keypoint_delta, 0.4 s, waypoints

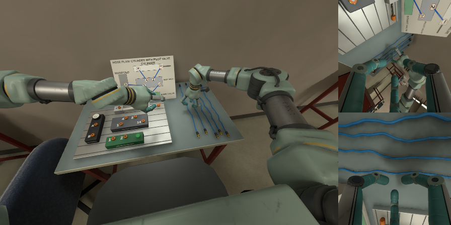R 142 529 547, -1 99 10, -33 9 -94, 31, tips 0 -22 132, 21 12 133, -21 12 133. L -59 346 385, 49 64 59, -46 -39 80, 44, tips 0 30 147, 26 -15 147, -26 -15 147. Base. Head -10 48. Camera 586, 0 75 67, 100 0 0

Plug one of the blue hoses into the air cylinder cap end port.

R498546514495506460511497497t500508496i487493493m513492493 L500500500498499504502502497t500500500i500500500m500499500 B500500500
